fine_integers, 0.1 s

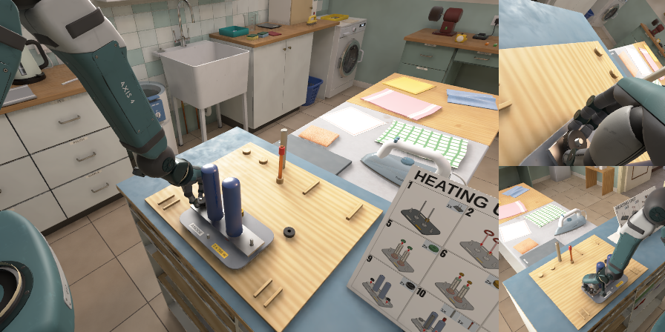R 491 117 57, 2 -5 -100, 95 31 0, 20, tips 12 27 124, 24 60 125, 6 64 125. Base. Camera 204 -392 592, 55 58 -60, 72 -69 -2
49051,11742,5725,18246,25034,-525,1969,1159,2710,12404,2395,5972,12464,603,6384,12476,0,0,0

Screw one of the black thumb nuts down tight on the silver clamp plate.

49051,11590,5691,15548,25477,-1284,2133,1164,2508,12405,2344,6188,12469,596,6592,12479,0,0,-2
